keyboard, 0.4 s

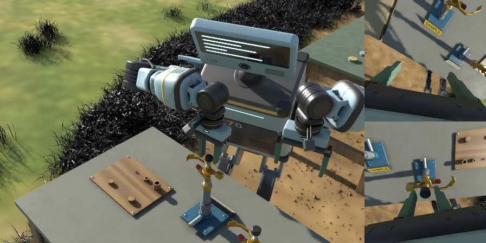R 94 819 968, 0 100 -1, -77 1 63, 41. L 328 749 853, 0 100 0, -90 0 43, 110. Base. Camera 1914, 1 58 81, 100 -2 0

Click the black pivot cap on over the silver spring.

R> r10 z3
